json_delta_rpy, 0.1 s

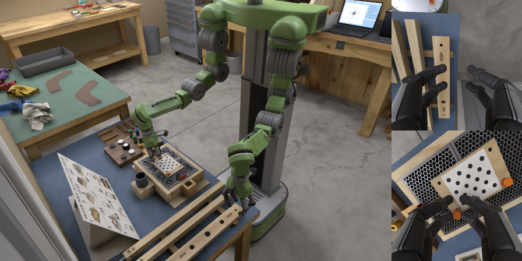R 515 -171 772, -9 6 -99, 50 86 0, 10, tips 19 -13 146, 18 13 147, -18 14 147, -18 -14 147. L 479 330 820, 0 0 -100, 0 100 0, 36, tips 18 26 146, 18 -26 146, -18 -25 147, -18 26 147. Base. Camera 990 748 1663, -50 -63 -60, -75 66 -6

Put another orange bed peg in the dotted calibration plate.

{"right": {"position": {"x": 0.0, "y": 0.2, "z": -1.3}}, "left": {"grip": 0.28}}
